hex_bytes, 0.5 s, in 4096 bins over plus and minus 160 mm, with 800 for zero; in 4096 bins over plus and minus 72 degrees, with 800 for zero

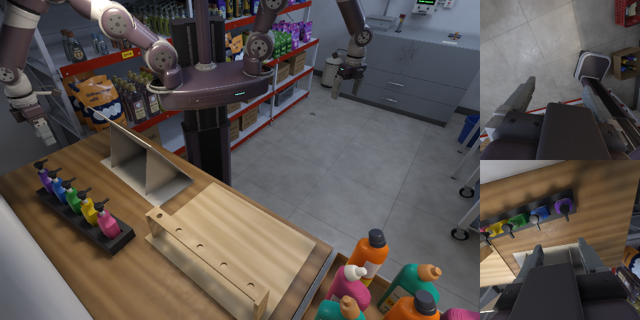R -646 496 721, 0 100 1, -77 0 64, 70. L 433 466 998, 0 100 0, -93 0 -37, 94. Base. Camera 762, 0 64 77, 100 -1 0

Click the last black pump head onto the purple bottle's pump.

done
